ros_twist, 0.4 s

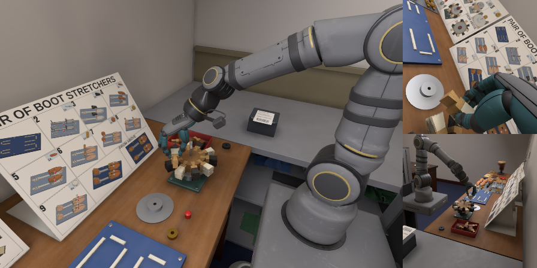R 433 27 139, 0 0 -100, 85 52 0, 13, tips 13 26 104, 20 51 105, 5 52 105. Base. Camera 209 430 486, 30 -80 -53, -92 -38 6

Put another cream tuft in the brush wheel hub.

twist: {linear: {x: 0.047, y: -0.065, z: 0.000}, angular: {x: -0.01, y: -0.02, z: 1.75}}
gripper: {position: 0.000}
thumb: {thumb_x: 0.000, thumb_y: 0.000, thumb_z: 0.000}
index: {index_x: 0.000, index_y: 0.000, index_z: 0.000}
middle: {middle_x: 0.000, middle_y: 0.000, middle_z: 0.000}
cmd_vel: {linear: {x: 0.000, y: 0.000}, angular: {z: 0.000}}
